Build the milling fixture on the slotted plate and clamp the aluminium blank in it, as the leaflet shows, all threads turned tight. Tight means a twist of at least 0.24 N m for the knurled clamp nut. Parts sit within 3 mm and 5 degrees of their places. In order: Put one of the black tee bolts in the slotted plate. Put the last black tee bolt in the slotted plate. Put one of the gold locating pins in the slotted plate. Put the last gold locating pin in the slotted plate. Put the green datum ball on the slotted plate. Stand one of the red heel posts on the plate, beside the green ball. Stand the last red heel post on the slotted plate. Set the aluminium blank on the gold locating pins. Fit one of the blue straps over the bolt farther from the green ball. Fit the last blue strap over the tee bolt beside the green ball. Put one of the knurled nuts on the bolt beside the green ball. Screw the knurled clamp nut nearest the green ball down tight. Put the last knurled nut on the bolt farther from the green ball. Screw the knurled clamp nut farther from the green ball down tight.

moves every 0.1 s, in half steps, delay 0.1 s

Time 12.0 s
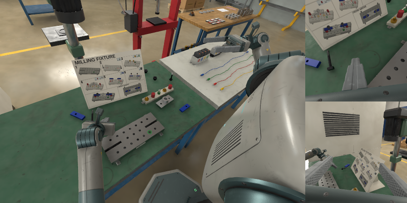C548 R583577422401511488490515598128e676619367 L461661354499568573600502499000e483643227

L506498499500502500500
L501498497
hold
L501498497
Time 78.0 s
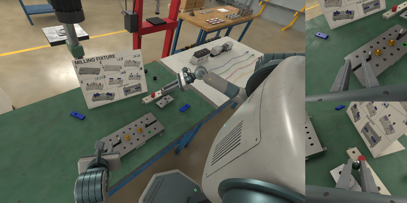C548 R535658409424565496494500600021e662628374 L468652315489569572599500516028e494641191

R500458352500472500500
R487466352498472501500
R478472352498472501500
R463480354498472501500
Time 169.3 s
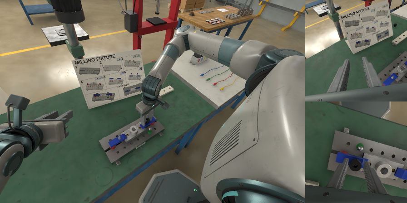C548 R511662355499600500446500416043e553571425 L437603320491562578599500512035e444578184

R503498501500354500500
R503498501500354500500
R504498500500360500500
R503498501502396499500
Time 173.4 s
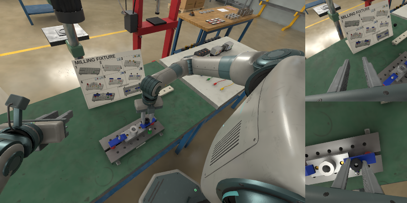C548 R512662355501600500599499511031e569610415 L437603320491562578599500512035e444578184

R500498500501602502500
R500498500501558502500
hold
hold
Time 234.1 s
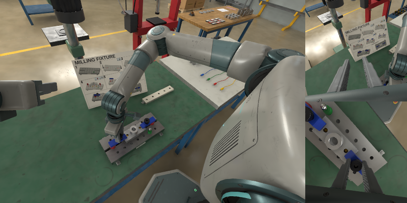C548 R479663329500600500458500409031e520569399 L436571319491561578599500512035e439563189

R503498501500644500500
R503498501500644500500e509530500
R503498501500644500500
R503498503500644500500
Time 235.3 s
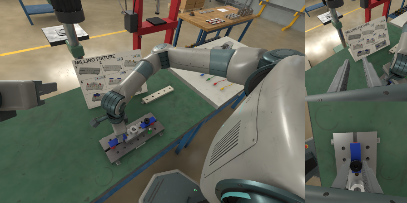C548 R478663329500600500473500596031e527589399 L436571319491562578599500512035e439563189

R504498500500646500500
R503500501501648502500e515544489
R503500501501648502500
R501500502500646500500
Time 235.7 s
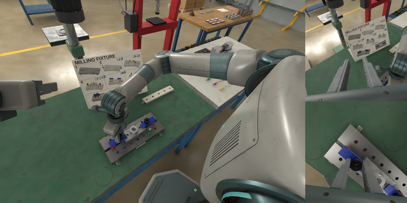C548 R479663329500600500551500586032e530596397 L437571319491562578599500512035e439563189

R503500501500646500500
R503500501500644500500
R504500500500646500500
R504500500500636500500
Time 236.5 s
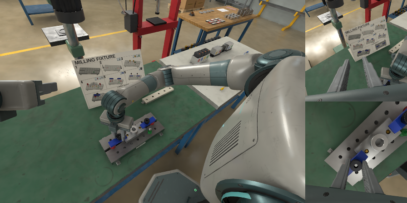C548 R478663329500600500596500472031e535609392 L436571319491561578599500512035e439563189

R503500501500502500500
hold
hold
R503500501500508500500
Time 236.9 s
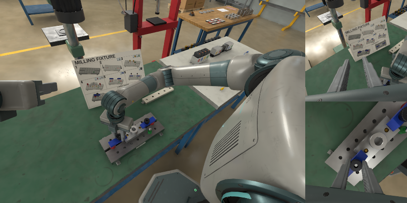C548 R478663329500600500595500470031e535610392 L436571319491562578599500512035e439563189

R503500501500520500500
R503500501500522500500
R502500499500516500500
hold
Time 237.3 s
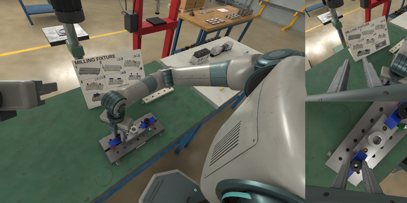C548 R478663330500600500593500463031e535611391 L436571319491562578599500512035e439563189

hold
hold
R503500501500502500512
hold
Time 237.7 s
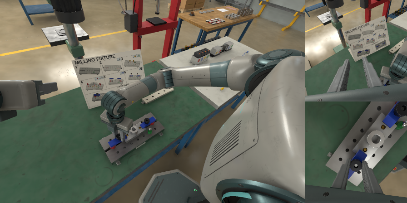C548 R478663329500600500592500461031e535611391 L436571319491562578599500512035e439563189

hold
hold
hold
R504480500
R505460502
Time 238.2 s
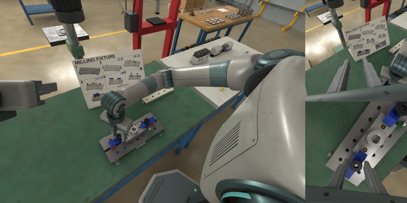C548 R478663330500600500592500460043e535611391 L436571319491562578599500512035e439563189

R510434508500498500503
R520416519500492500510e490454531
R536406541500482500500e497418565
R552406560500474500518e510386594
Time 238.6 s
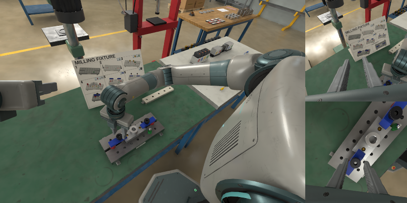C548 R480653331500600500593500462043e533604396 L436571319491561578599500512035e439563189

R566408575500468500500e529368610
R573414583499466498507e546372609
R575420582499464498500e560398596
R574428578499466498505e568420581
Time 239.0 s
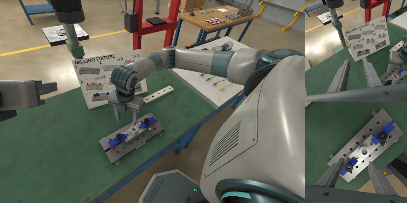C548 R490638343499600501598501479068e539584413 L436571320491561578599500512035e439563189

R565438569499468498500e566420571
R556448560499474498500e560426558
R545460550499478498500e551442545
R535470539500484500500
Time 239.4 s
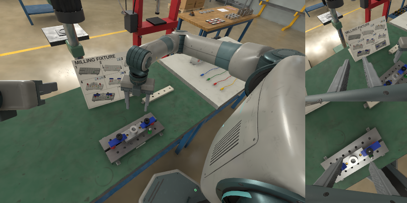C548 R500628354499600500600501496073e550572423 L436571319491561578599500512035e439563189

R524482524500490500500
R514490511500496500503
hold
hold
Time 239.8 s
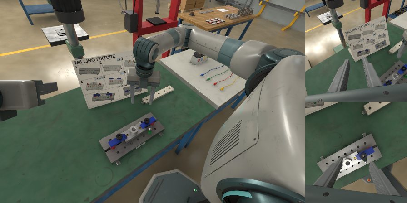C548 R503625358499600500600501502076e553570426 L436571320491562578599500512035e439563189

hold
hold
hold
hold
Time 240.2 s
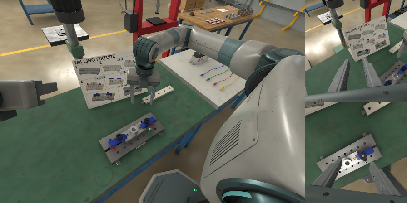C548 R503625358500600500600500502076e553570426 L436571319491562578599500512035e439563189

hold
hold
hold
hold
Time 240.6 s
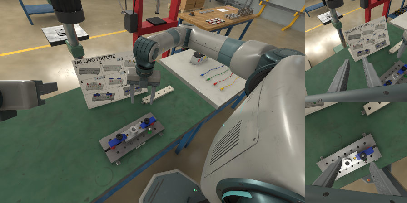C548 R503625358500600500600500502076e553570426 L436571319491562578599500512035e439563189

done
